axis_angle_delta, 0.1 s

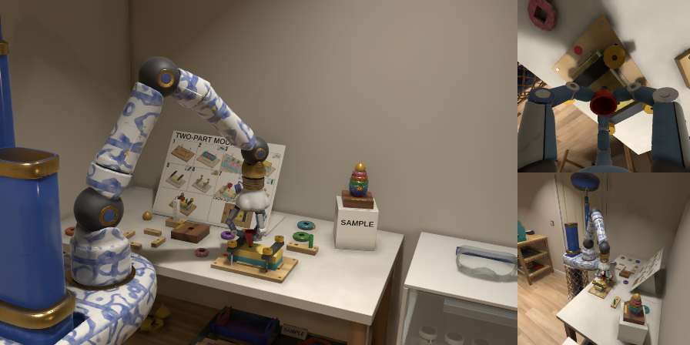R 396 -245 82, 0 1 -100, 35 -94 -1, 31, tips 0 -25 132, 20 11 132, -19 11 132. Base. Camera -926 -797 708, 89 36 -29, 39 -92 4

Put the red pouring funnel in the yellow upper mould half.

position: 0.0 0.0 -0.6; gripper: 1.6; thumb: 0.0 0.3 -0.2; index: -0.5 -0.3 -0.2; middle: 0.4 -0.2 -0.2
base: 0.0 0.0 0.0
